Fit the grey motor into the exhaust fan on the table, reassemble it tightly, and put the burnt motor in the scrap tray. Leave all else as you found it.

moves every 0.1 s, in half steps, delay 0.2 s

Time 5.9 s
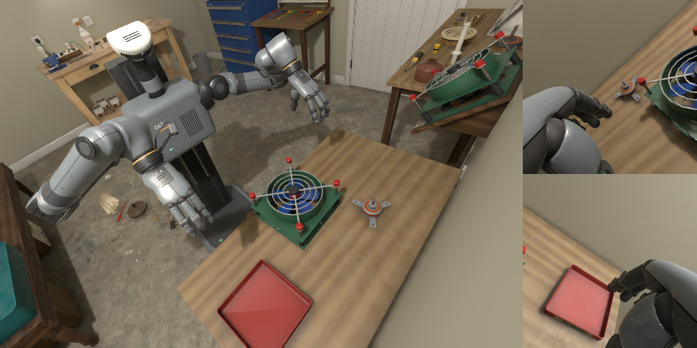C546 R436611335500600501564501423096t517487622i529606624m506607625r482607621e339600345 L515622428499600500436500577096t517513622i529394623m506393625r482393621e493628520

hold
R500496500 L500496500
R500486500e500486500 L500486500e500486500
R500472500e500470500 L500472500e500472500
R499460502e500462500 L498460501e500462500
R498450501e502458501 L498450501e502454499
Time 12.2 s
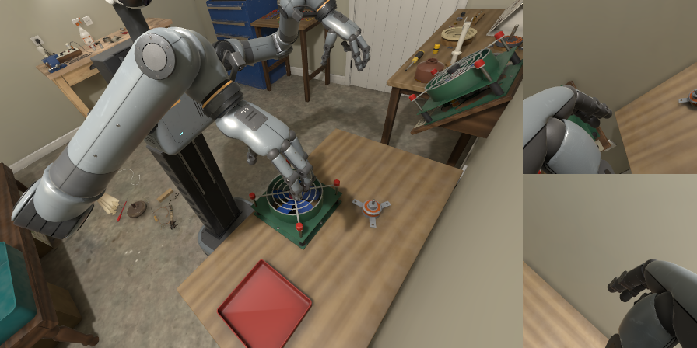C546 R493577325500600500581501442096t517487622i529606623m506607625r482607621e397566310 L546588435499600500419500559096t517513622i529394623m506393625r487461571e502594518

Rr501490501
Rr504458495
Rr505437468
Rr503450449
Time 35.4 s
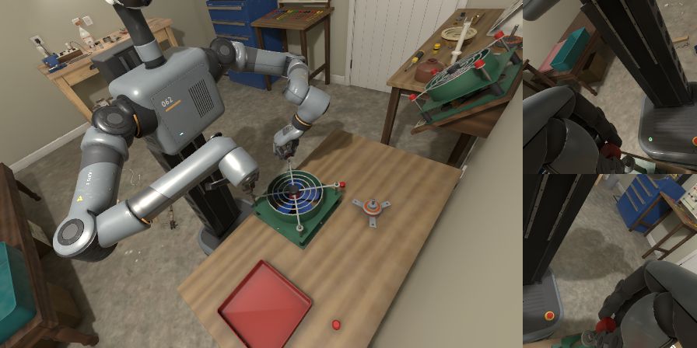C546 R461644373500600500489500599010t517533623i525562624m506559624r486542556e388595312 L494646408501600500600499503008t516467623i525441625m506442624r487458557e511606492

hold
R498502485500516500500t502517494i499489496m500493497 L512504508499486502500t505474489i499515494m500512494r500499500
R495506467500536500500t501514496i499491497m500495498 L527508516499466502500t504478492i499513495m500510495
R491512452500552500500t501512496i499492497m500496498 L543516525500446500500t504481494i499512496m500509496
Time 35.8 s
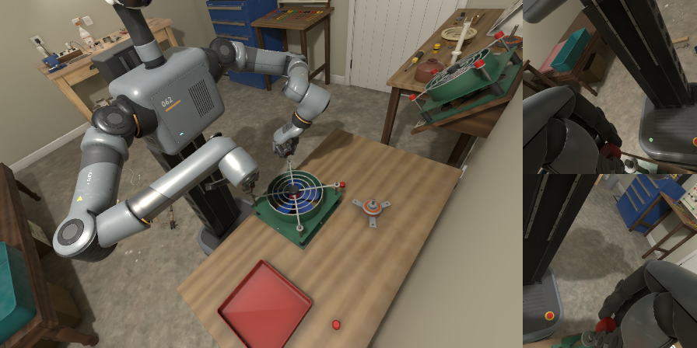C546 R461644372500600500494500600010t517533623i525562624m506559624r486543556e386594311 L495645409500600500600500507008t516467623i525441625m506442624r486458557e511606494

R490516441501564498500t501510497i499492498e416462501 L553524532501432498500t503483494i499510496m500508496
R489526436501568498500i499493498m500496498 L555534533501432498500t503484495i499510497m500507497
R490538435500570500500t501511497 L550540529498438499500t503485495i499509497
R492552441500562500500t501512497i499492497m500495498 L539550522498452499500t503487496m500506497
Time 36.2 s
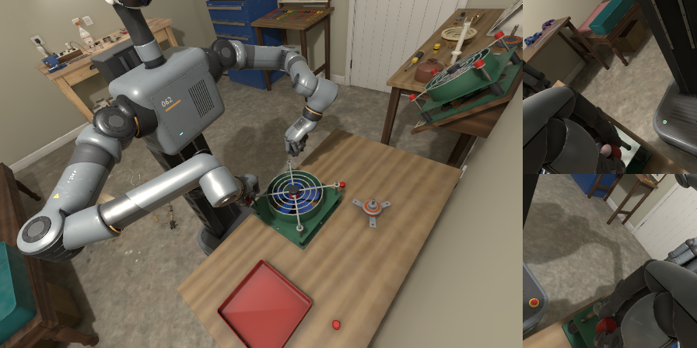C546 R459648359500600501539499592011t517533623i525562625m506560624r486543556e368587312 L506651415500600501586499551009t516467623i525440625m506442624r486457557e505603509

R494566450500552500500 L528562517500466500500
R495582459500544500500 L525578514500466500500t502488496i499509497
R497590468499536498500 L527586514501464498500
R497580480499522498500 L519574512501476498500m500505498
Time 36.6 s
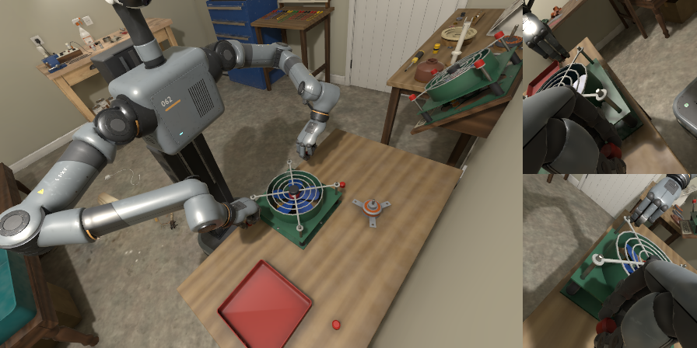C546 R458660349499600501571500571011t516533623i525561624m506560624r486542556e360585314 L513662419500600500568500574010t517468623i525440625m506442624r486457557e500603515

R497562489498512499500 L508556507499490498500i499508497
R499544496t502511497i500493498m500496498 L504540501
R500528500t502508498i500495499m500497499 L500528500500500500500t501491498i500506498m500504499
R500514500t501503499i500498499m500499499 L500514500t500497499i500502499m500501499
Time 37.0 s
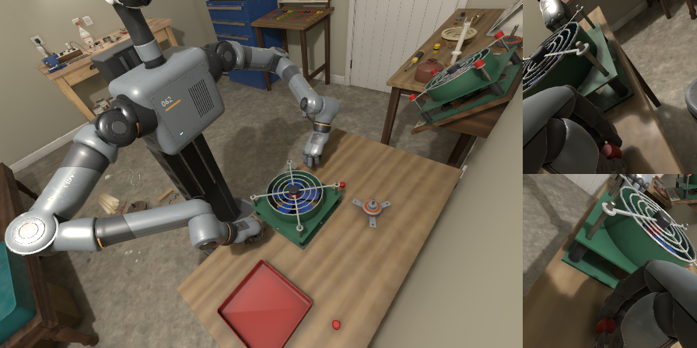C546 R457677345500600501581499559011t516533623i525561624m506560624r486543556e358594316 L516678421500600500555499583010t517468623i525440625m506442624r486457557e495609517

R500506500t500499500i500500499m500501500 Lt501500500i500499501m500499500
Rt499499500i500501500m500501500 Lt501501500i500498501
Rt499498500i500502500m500502500 Lt501501500i500497501m500498500
Rt499497500i500502500m500502500 Lt501501500i500495501m500498500
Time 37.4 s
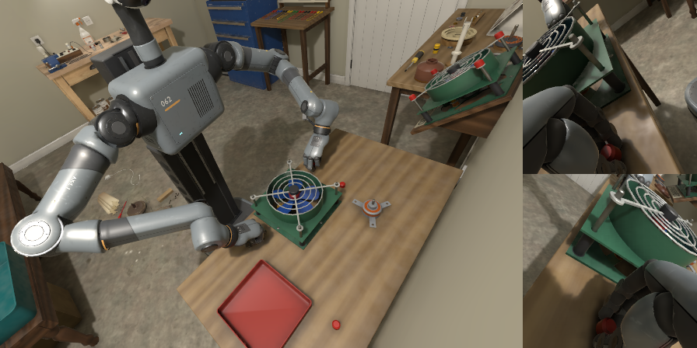C546 R457678345500600500581499559014t517531623i525563624m506561624r486542556e358595316 L516679420500600500555500583013t517471623i525441625m506440625r486457557e495610516

Rt500493500i501505500m500507500r500499502 Lt500505500i501490501m500492500r500501501
Rt500491500i501507500m500508500r500499505 Lt500508500i501485500m500489500r500501505
Rt500491500i500505500m500506500r500498506 Lt500510500i502484500m500492500r500501505
Rt500492500i500502500r500498506 Lt500509500i501486500m500495500r500501505
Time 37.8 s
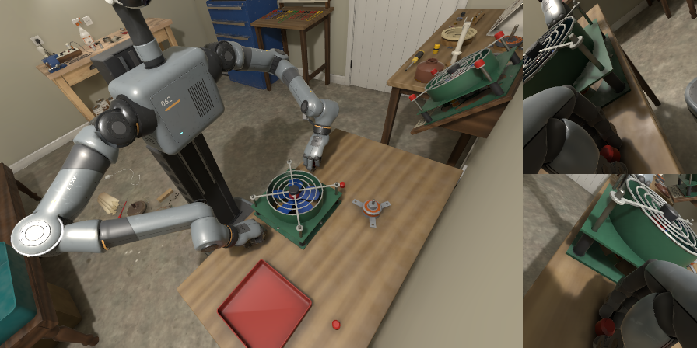C546 R457679345500600500581500559021t517528623i525567624m506566624r487542557e358595316 L516679421500600500555500583018t517472623i525439624m506436624r486458557e495610516

Rr500499505 Lt500507500i501490500m500497500r500501505
Rt500497501r500500504 Li501493501r500501504
R502498501t501505500m500499500 L499500502t500498501i500500501m500499501r500501503
R502496501t501511499i500497500m500496499r500501499 L498494501t500496501m500500501
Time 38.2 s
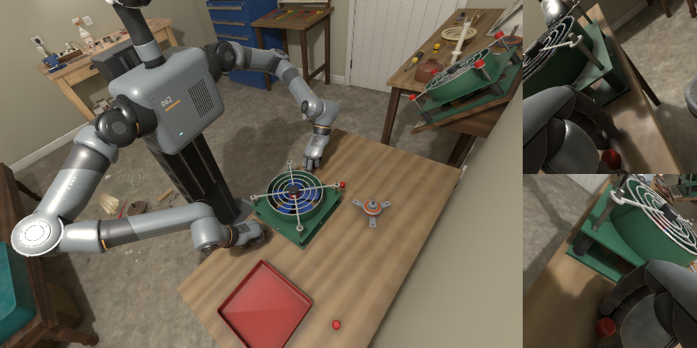C546 R457679345500600500581500559033t517520623i526570624m506570624r487540565e358595316 L516679421501600500555500583036t517480623i526426623m506429624r487459565e495610516

R501496498t501515497i500495499m500494498r500500497 L498494499i500503500m500501500
R500490500t501512498i500495499r500500497 L501490498t500499500i500499500
R499472502t499494501i500503500m500504501r500500502 L502478501t500494499i500502500m500504499r500500499
R501450502t499487502i501507501m500508502 L505466504500498500500t500499500m500500501r500500501
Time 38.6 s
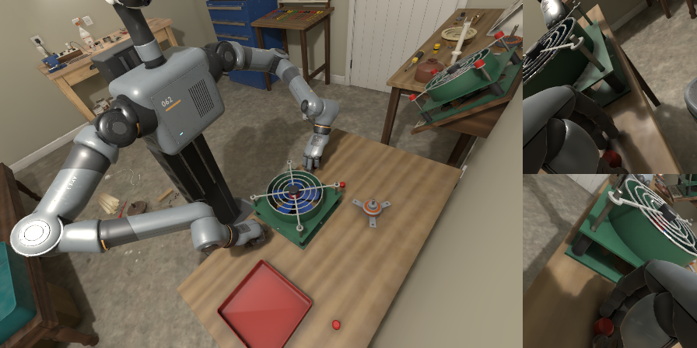C546 R457678344500600500581500559017t518532622i525566624m506565623r487540564e358595316 L516678421500600500555500583032t517477624i526427624m506429624r487460566e495609517

R505424504500504500500t499483502i501510501m500510502r500500503 L516462509500488500500t500498499i500500501m500501500r500500501
R508404509500510500500t500491501i501506501 L529462515500476500500t500502500i500502500m500499500
R513406512500516500500t500497500i500502500m500503500 L546464522500462500500i500502500
R520420516502522501500 L561466528500450500500
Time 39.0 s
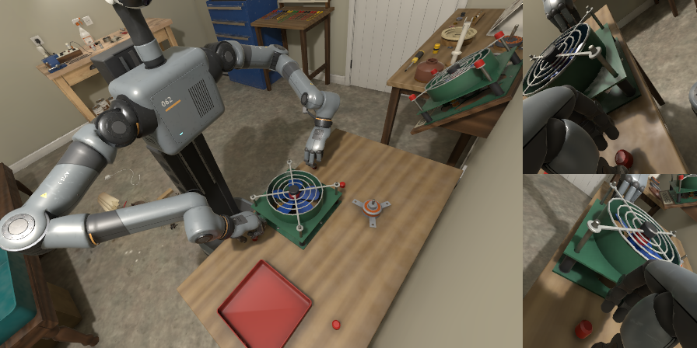C546 R458662345501600500583499556040t517518624i526575625m506574625r487540567e356585315 L520670422500600500547499588029t517475623i526428625m506431624r487460567e495604520

R531444524502530501500 L566466530500446500500
R542464533500542500500 L564468529500450500500
R557480546500558500500 L551476523500460500500
R570488554500572500500 L535484515498474499500
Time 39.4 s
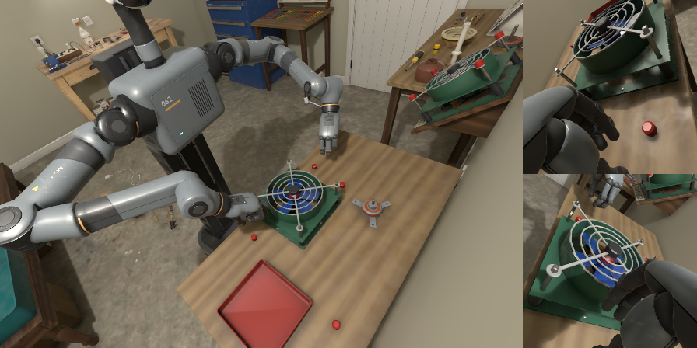C546 R465648351500600500594500535040t517519623i526575625m506575625r487540567e358586315 L534662429500600501510499599029t517476623i526430625m506430624r487460567e493597526

R579490558500582500500 L517492507501488498500
R584488562501586498500e651616540 L505498504501496498500
R585488565499586498500e669588556
R579488565498580499500 L500502500
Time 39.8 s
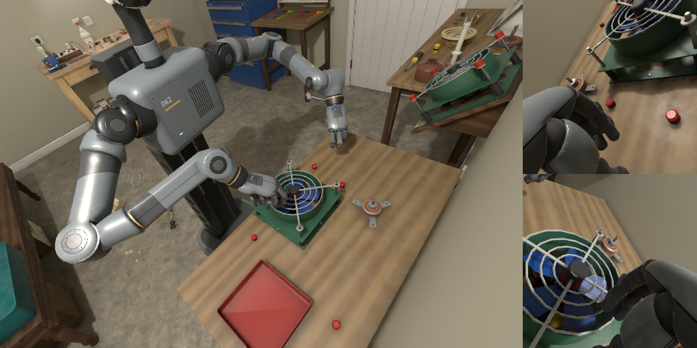C546 R479646361500600501599501484040t517519623i526575625m506575625r487540567e374607317 L539660431500600501498499600029t517476623i526430625m506430624r487460567e492596527

R560490553498564499500
R539494537498544499500
R518498518498522499500
R503500503
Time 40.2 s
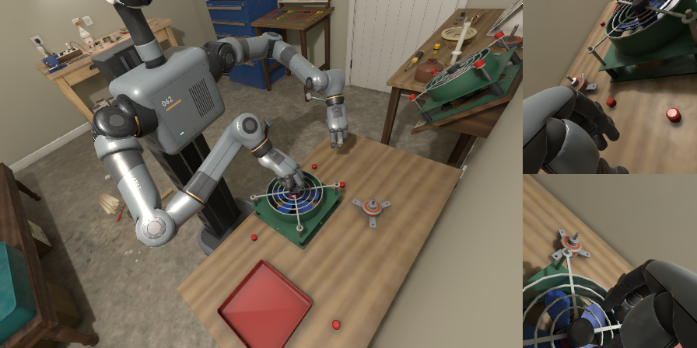C546 R495643374501600500574500433040t517519623i526575625m506575625r487540567e411623333 L539661431500600500497500600029t517476623i526430625m506430624r487460567e492595527

R501500498500500500500
hold
R500504500
R501518502
